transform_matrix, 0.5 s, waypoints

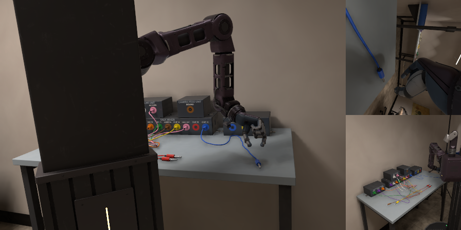R -35 -502 73, -67 40 -62, -51 -86 -1, 15, tips 12 20 105, 13 59 105, 5 37 62, -8 34 56, -18 33 50. Base. Camera -788 42 363, 92 -33 -19, -35 -93 -8
matrix: 0.541 -0.505 -0.673 -0.035 -0.312 -0.863 0.397 -0.502 -0.781 -0.005 -0.624 0.073; gripper: 0.015; thumb: 0.012 0.020 0.105; index: 0.013 0.059 0.105; middle: 0.005 0.037 0.062; ring: -0.008 0.034 0.056; little: -0.018 0.033 0.050
base: 0.000 0.000 0.000

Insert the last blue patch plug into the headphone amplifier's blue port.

matrix: 0.539 -0.505 -0.674 -0.035 -0.312 -0.863 0.397 -0.502 -0.782 -0.004 -0.623 0.073; gripper: 0.016; thumb: 0.012 0.021 0.105; index: 0.013 0.058 0.105; middle: 0.005 0.036 0.062
base: -0.026 -0.013 0.081
